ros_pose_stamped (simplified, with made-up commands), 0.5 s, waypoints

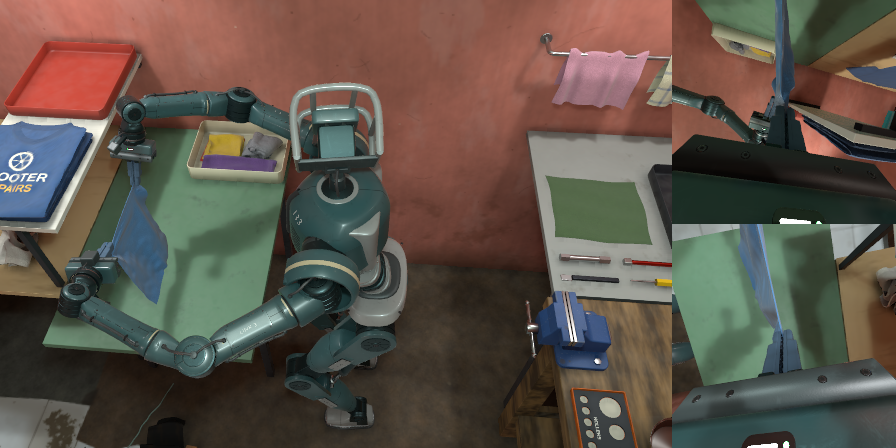R 607 -102 1097, 10 36 -93, 99 2 12, 2. L 603 134 1104, 8 -93 -35, 100 8 -1, 2. Base. Camera -63 914 2274, 7 -61 -79, -100 -9 -1
right_pose: {position: {x: 0.6067, y: -0.1020, z: 1.0972}, orientation: {x: -0.680, y: -0.708, z: -0.168, w: 0.088}}
right_gripper: {position: 0.0018}
left_pose: {position: {x: 0.6026, y: 0.1337, z: 1.1039}, orientation: {x: 0.555, y: 0.607, z: -0.387, w: 0.417}}
left_gripper: {position: 0.0019}
base: {forward: 0.0000, left: 0.0000, turn_left: 0.000}

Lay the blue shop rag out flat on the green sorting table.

right_pose: {position: {x: 0.6127, y: -0.1022, z: 1.0757}, orientation: {x: -0.688, y: -0.701, z: -0.190, w: 0.003}}
right_gripper: {position: 0.0000}
left_pose: {position: {x: 0.6108, y: 0.1328, z: 1.0786}, orientation: {x: 0.636, y: 0.553, z: -0.347, w: 0.411}}
left_gripper: {position: 0.0000}
base: {forward: -0.0002, left: 0.0000, turn_left: 0.000}
